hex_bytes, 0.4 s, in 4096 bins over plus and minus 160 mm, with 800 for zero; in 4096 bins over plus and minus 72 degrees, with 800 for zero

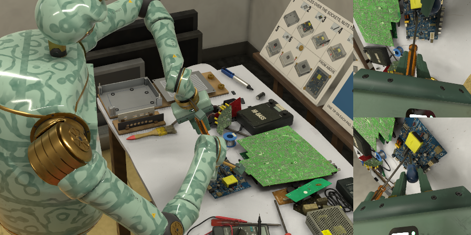R 101 1081 1327, 7 78 62, -20 62 -76, 28. L 77 1007 1427, 35 92 20, -92 38 -12, 20. Base. Camera 1159, 0 56 83, 100 0 0

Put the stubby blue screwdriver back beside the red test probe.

8418486D5779923745CAD73987E7D587E7ED6BAFF5800800800
